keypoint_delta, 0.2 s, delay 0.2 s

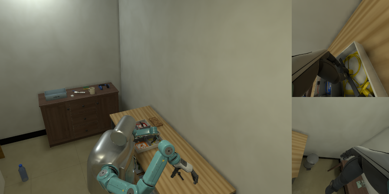R 223 867 751, 0 100 0, 98 0 -22, 96, tips 15 -12 123, 21 106 124, 4 106 125. L 132 1356 1675, -27 94 21, -62 0 -79, 7, tips 16 -32 124, 15 -62 125, 6 -45 63. Base. Camera 1406, 1 46 89, 100 -3 0

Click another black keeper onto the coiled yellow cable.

R500500500 L500510500504499505495499494t503481494i503517494m500500500 B500500500
